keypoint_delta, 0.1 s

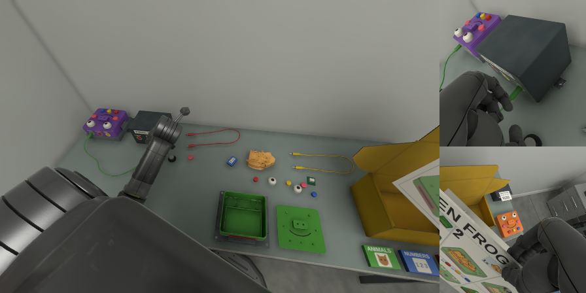R 515 93 6, -20 97 -11, 85 23 48, 0, tips 16 41 124, 22 53 125, 4 51 124, -13 50 122, -27 51 108. L -222 584 465, 8 99 14, 85 1 -53, 10, tips 18 -29 106, 18 -65 107, 6 -43 74, -10 -41 66, -22 -39 59. Base. Head 30 52. Camera 664, 0 79 62, 100 0 0

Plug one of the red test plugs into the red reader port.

R500499500t501529485i497479489m501491495r501497498l500500500 L534503510494500485512500492t500500500i500500500m500500500r500500500l501500499 B500500500 E500500
